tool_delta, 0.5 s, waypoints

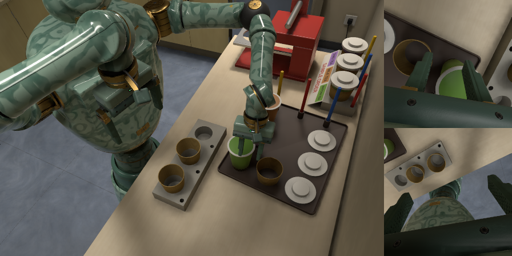R -166 466 419, 0 100 0, -67 0 -75, 110. L 97 772 522, -10 97 -21, -94 -3 33, 44. Base. Camera 936, -8 77 64, 99 11 0

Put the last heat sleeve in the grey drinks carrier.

R500500500 L458435547495506531500 B500500500
